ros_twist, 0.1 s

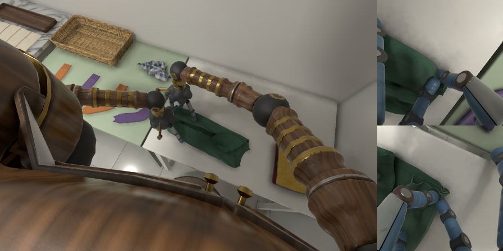R 554 266 26, -6 1 -100, 92 -39 -6, 0, tips 0 -18 177, 115 0 177, 0 2 179, -116 0 177. L 410 290 26, 6 -1 -100, -92 39 -6, 0, tips 0 5 179, 126 0 173, 0 -14 177, -119 0 176. Base. Camera 92 28 916, 38 15 -91, 37 -93 0

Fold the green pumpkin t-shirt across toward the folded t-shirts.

right_twist: {linear: {x: 0.000, y: -0.046, z: 0.068}, angular: {x: 0.00, y: 0.00, z: 0.00}}
right_gripper: {position: 0.000}
right_thumb: {thumb_x: 0.000, thumb_y: 0.000, thumb_z: 0.000}
right_index: {index_x: 0.000, index_y: 0.000, index_z: 0.000}
right_middle: {middle_x: 0.000, middle_y: 0.000, middle_z: 0.000}
right_ring: {ring_x: 0.000, ring_y: 0.000, ring_z: 0.000}
left_twist: {linear: {x: -0.019, y: -0.043, z: 0.062}, angular: {x: 0.00, y: 0.00, z: 0.00}}
left_gripper: {position: 0.000}
left_thumb: {thumb_x: 0.000, thumb_y: 0.000, thumb_z: 0.000}
left_index: {index_x: 0.000, index_y: 0.000, index_z: 0.000}
left_middle: {middle_x: 0.000, middle_y: 0.000, middle_z: 0.000}
left_ring: {ring_x: 0.000, ring_y: 0.000, ring_z: 0.000}
cmd_vel: {linear: {x: 0.000, y: 0.000}, angular: {z: 0.00}}
